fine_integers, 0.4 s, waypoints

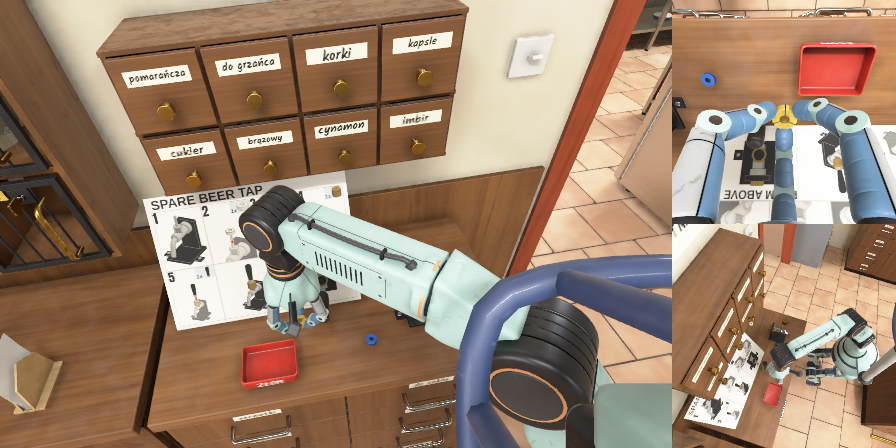R 458 317 142, 0 -1 -100, 66 76 0, 18, tips 0 -17 146, 15 9 146, -15 9 146. Base. Camera 65 345 746, 69 -20 -69, -33 -94 -6
45842,31722,14171,10979,29403,-88,1837,0,-1653,14648,1525,874,14641,-1506,881,14625,0,0,0

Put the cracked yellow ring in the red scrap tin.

45652,38786,9349,11088,29412,42,384,0,-1108,14433,869,507,14350,-804,524,14345,-1,-1,0
